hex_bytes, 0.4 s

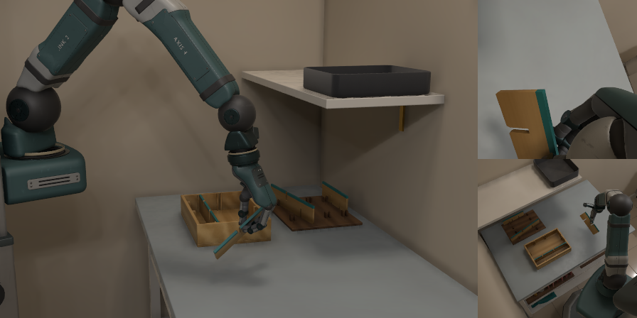R 14 426 1258, -35 88 33, 72 47 -51, 0, tips 15 40 124, 24 55 125, 6 55 125. Base. Camera 1350, 0 22 97, 100 0 0

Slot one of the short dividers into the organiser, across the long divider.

836813782530536380FFF800800800800800800800800800800800800
